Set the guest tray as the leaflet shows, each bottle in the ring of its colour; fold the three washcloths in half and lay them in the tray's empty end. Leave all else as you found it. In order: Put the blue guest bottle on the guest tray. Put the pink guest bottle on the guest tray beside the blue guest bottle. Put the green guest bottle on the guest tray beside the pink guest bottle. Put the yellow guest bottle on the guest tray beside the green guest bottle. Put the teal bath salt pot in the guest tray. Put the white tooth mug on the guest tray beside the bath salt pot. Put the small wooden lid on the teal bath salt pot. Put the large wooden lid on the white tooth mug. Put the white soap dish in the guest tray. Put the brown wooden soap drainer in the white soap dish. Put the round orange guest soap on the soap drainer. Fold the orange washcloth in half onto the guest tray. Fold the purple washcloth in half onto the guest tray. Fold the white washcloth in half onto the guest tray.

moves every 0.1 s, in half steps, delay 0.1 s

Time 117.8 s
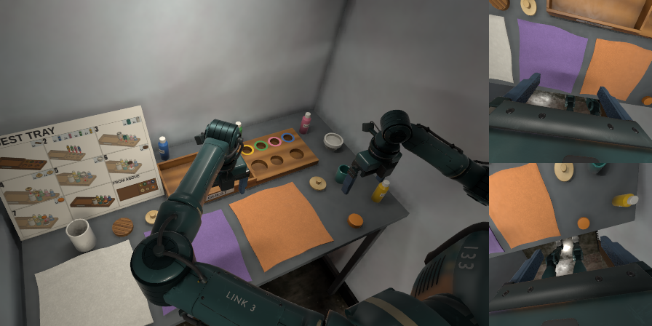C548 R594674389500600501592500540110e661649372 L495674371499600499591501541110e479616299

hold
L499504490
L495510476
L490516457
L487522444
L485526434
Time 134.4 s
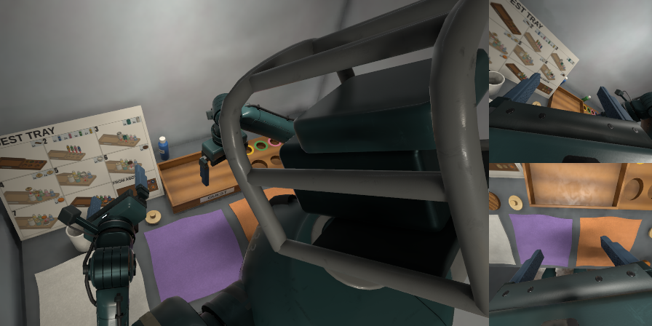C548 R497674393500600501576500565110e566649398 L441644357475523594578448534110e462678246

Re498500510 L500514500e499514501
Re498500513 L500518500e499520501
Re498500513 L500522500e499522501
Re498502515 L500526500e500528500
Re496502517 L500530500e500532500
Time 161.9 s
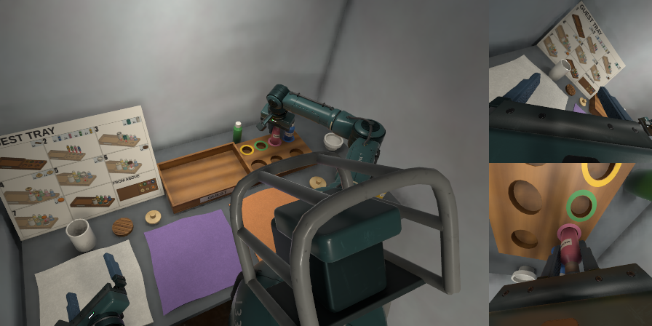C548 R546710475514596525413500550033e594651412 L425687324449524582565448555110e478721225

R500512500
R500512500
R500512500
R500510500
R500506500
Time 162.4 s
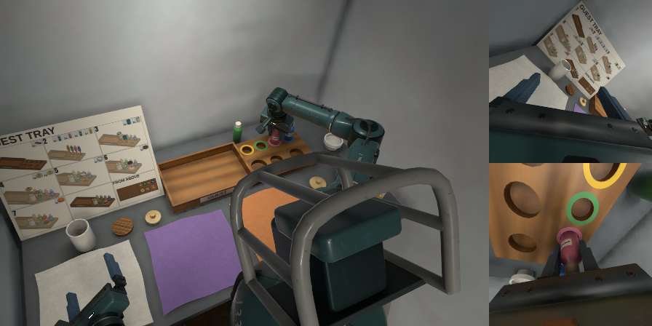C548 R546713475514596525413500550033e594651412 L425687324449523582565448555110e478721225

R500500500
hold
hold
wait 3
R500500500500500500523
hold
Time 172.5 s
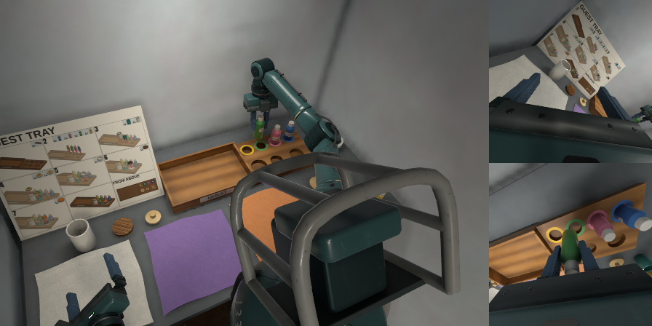C548 R528698468506598482595500531033e567660419 L425687324449523583565448555110e478721225

R509502495500538500500
R508504497500538500500
R506506496500538500500
R506506496500538500500
R505504498500540500500
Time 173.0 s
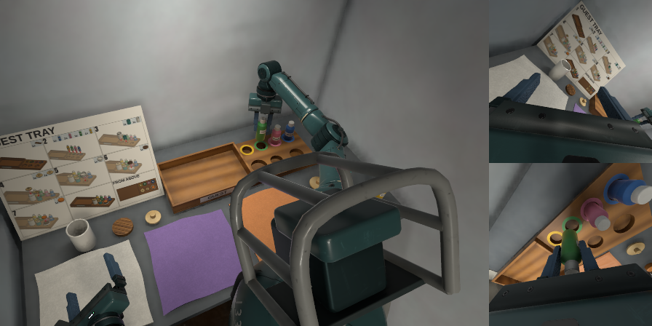C548 R530699467499598481600499493033e572661418 L425687324449524582565448555110e478721225

R505506498500540500500e526492496
R505508498500538500500
R503512497499534502500
R503518499499530502500
R502526501500522500500
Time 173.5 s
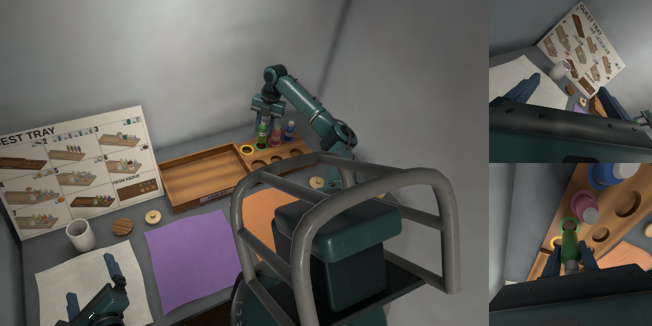C548 R531702466492598483592500460033e578661416 L425687324449523583565448555110e478721225

R500528500500514500500
R500518500500508500500
hold
hold
hold
R500500500
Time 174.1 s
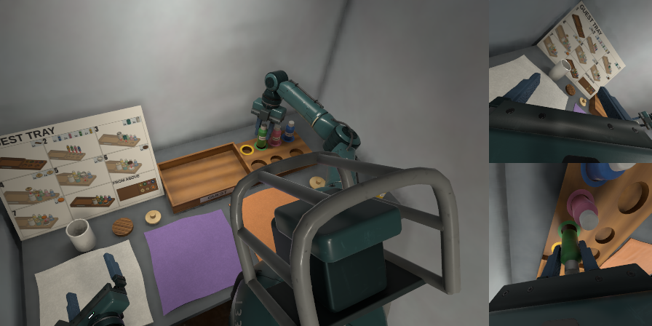C548 R531706467491598484587500452033e581661416 L425687324449523582565448555110e478721225

R501502503
R504506506
R504508506
R501510503
R500512500
R500512500
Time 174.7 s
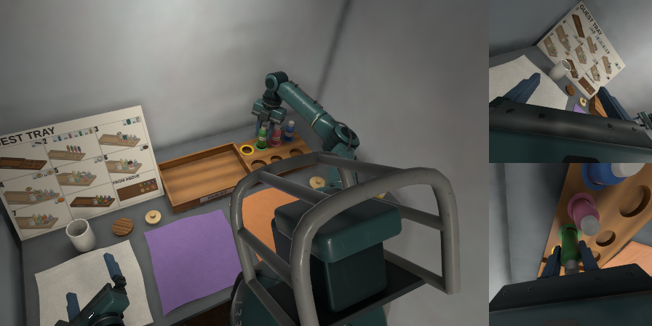C548 R532708468491598484588500452033e580662416 L425687324449523582565448555110e478721225

R500512500
R500510500
R500510500
R500512500
R500512500
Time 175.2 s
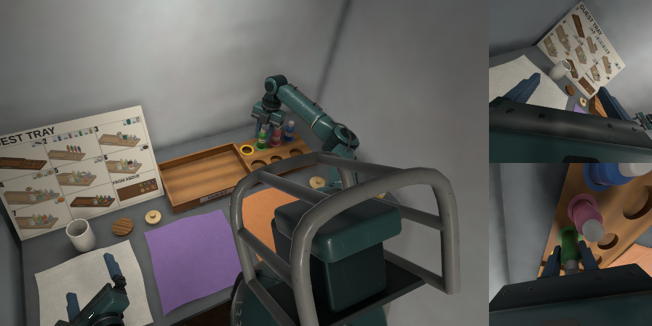C548 R532711468491598484588500452033e580663416 L425687324449523582565448555110e478721225

R500512500
R500512500
R500512500
R500500500
hold
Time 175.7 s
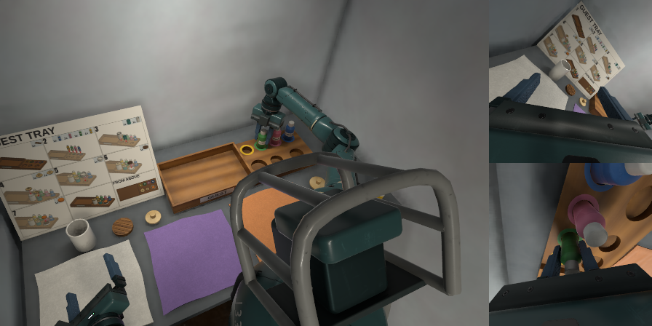C548 R532713468491598484588500452033e580663415 L425687324449523583565448555110e478721225

hold
hold
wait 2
R500500500500500500523
hold
hold
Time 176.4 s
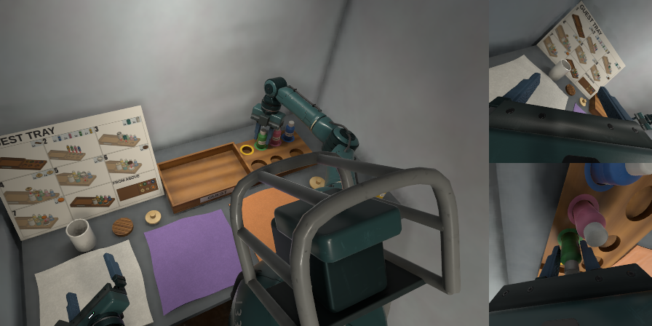C548 R532713468491598484588500452041e580663416 L425687324449523582565448555110e478721225

hold
hold
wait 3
R500482500
R500460500
R500436500
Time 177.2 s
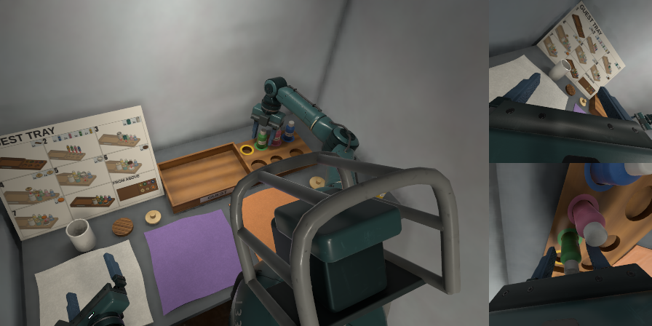C548 R532712467491598484588500452056e580663416 L425687324449524582565448555110e478721225

R503424497
R517424492500498500500
R533434484500494500500
R555460474500486500500
R573484466498480499500
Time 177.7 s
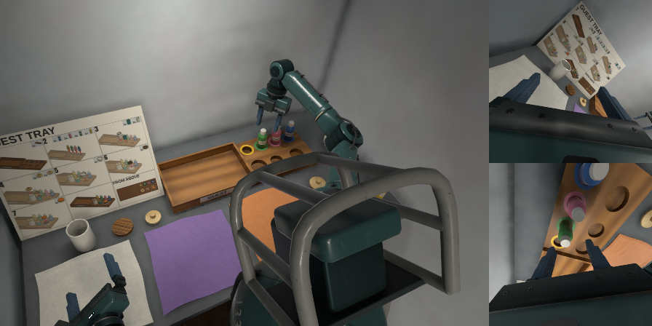C548 R535694466491598484588500453056e583658416 L425687324449523582565448555110e478721225

R582496461498478499500
R583498460497478501500
R585500459497478501500e566410452
R585500459499480502500e557422448
R585500460500480500500
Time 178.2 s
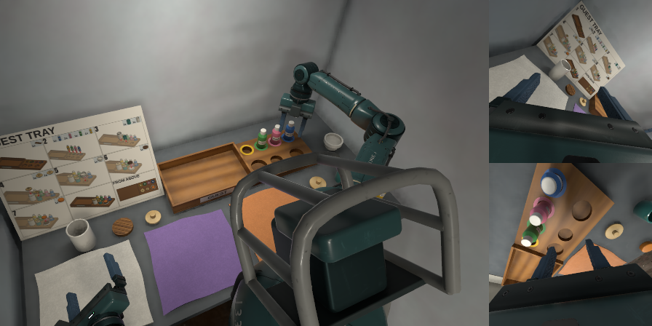C548 R553692457495598482595500469056e603639406 L425687324449523583565448555110e478721225

R585500460498478499500
R585500460498478499500
R585500460498480499500
R586500459500480500500
R585500460500478500500
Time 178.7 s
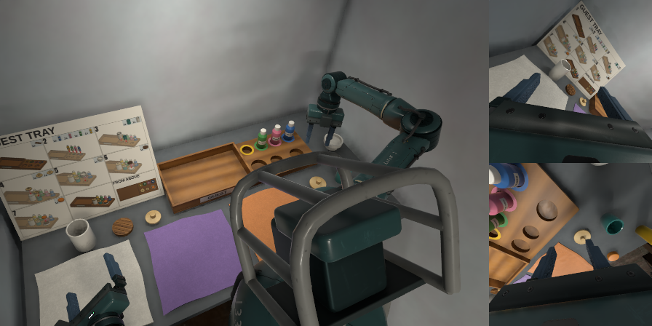C548 R578692446499598480599499490056e614625392 L425687324449523583565448555110e478721225

R585500460498478499500
R585500460498478499500
R585500460498478499500
R585500460498478499500
R585500460498480499500
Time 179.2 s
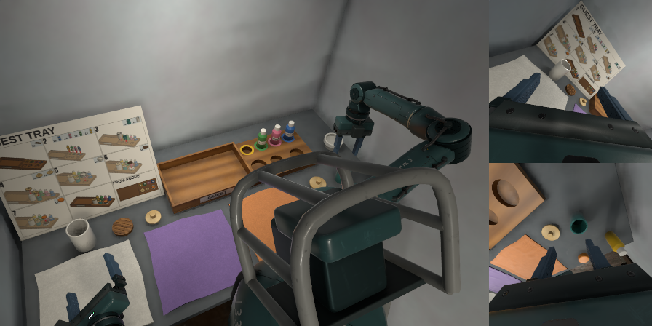C548 R600692435503598480600499510056e622619378 L425687324449523583565448555110e478721225

R585500460500480500500
R579504462501480498500
R572510464501482498500
R564518467498488499500
R555524469
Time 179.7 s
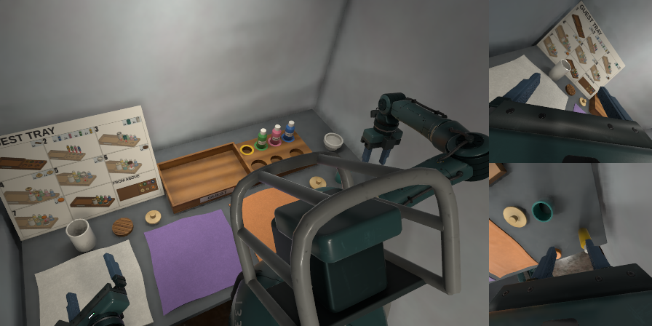C548 R621693425507598480596499528056e627618365 L425687324449523583565448555110e478721225

R541524476
R527520483
R514512493
R505504498
hold
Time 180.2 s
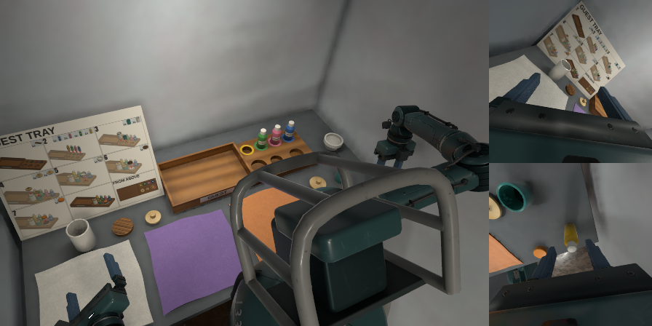C548 R631698420507598479595499530056e629620361 L425687324449523583565448555110e478721225

hold
R500510496
R502522490
R505538483
R507548479
R503554482
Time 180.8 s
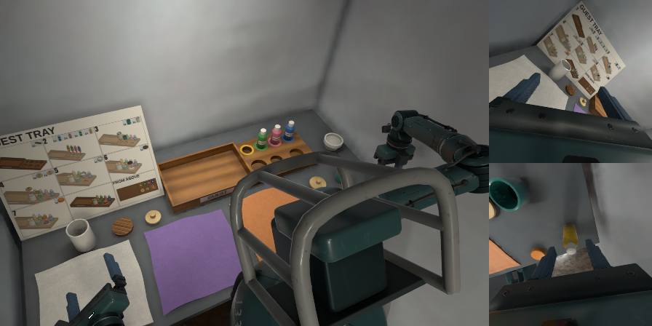C548 R632703418507598479596499530056e630621360 L425687324449523582565448555110e478721225

R502554490
R501544498503500499500
R500528500
R498512499500500500500
hold
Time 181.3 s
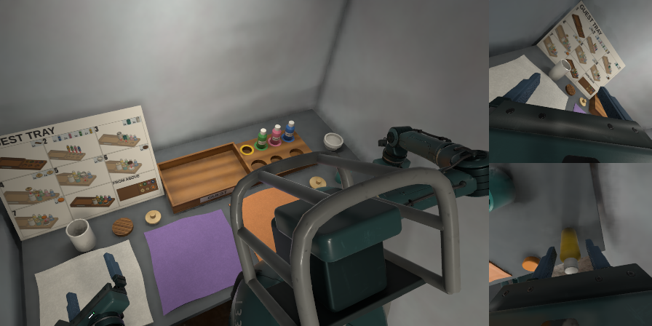C548 R633715415507598480596499529056e631625361 L425687324449523583565448555110e478721225

hold
hold
R500500500500500500496
hold
hold
R500500500500500500496
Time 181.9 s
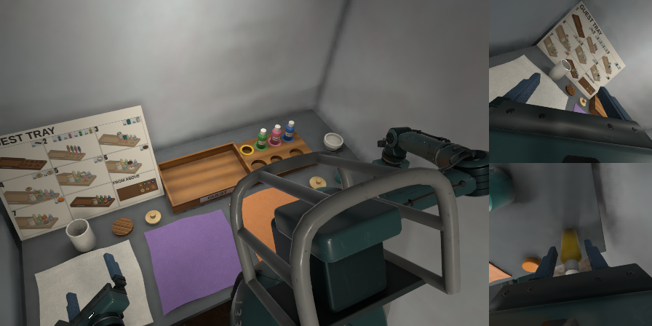C548 R632715415507598480596499530052e631625361 L425687324449523582565448555110e478721225

hold
R500500500500500500496
hold
R500500500500500500496
hold
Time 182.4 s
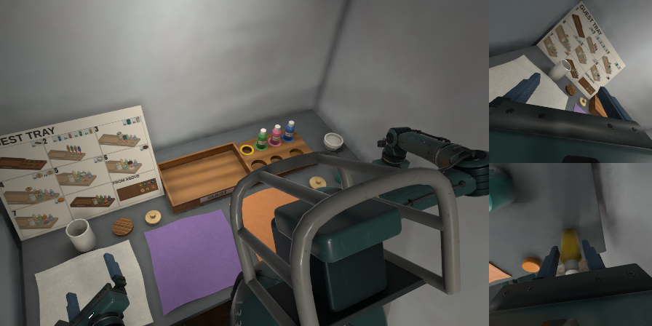C548 R632715415507598480596499530044e631625361 L425687324449523582565448555110e478721225

R500500500500500500496
hold
R500500500500500500496
hold
R500500500500500500496
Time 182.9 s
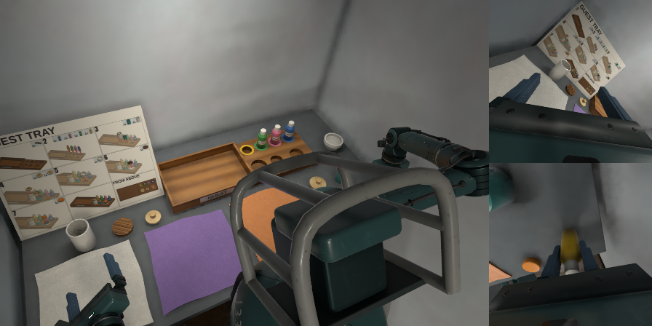C548 R632715415507598480596499530034e631625361 L425687324449523582565448555110e478721225

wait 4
R500480500
R496460500
R494438499
R489426500
R481418505
